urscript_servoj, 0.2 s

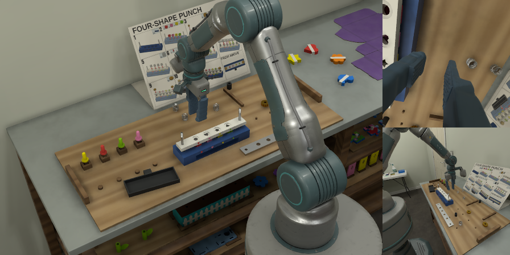R joints 10 34 101 0 43 89, 588 -98 86, 4 0 -100, 99 -16 4, 33. Torso joints 191. Base. Camera -482 761 1174, 60 -47 -65, -64 -77 -4
servoj([0.1771, 0.5938, 1.7574, 0.0074, 0.7513, 1.5521])
rq_move(160)
set_torso([0.191])
set_base([0.000, 0.000, 0.0000])

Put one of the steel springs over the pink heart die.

servoj([0.1710, 0.7302, 1.5382, 0.0013, 0.8558, 1.5621])
